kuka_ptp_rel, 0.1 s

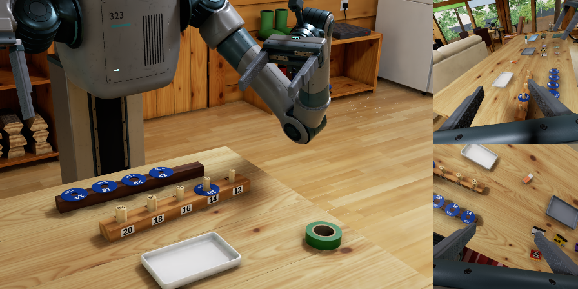R joints 42 99 -13 141 -84 88 34, 399 -452 203, 43 -6 -90, 19 -97 15, 128. L joints 39 20 -11 129 -106 83 -9, 557 35 205, 35 -89 -30, -93 -35 -5, 96. Torso joints 562. Camera 1315 -697 534, -72 57 -40, 62 78 1

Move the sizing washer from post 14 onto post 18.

R: PTP_REL {A1 0.03, A2 0.03, A3 -0.05, A4 0.03, A5 0.00, A6 -0.04, A7 0.01}
L: PTP_REL {A1 1.88, A2 -1.09, A3 -2.97, A4 -1.48, A5 -1.14, A6 2.28, A7 0.50}
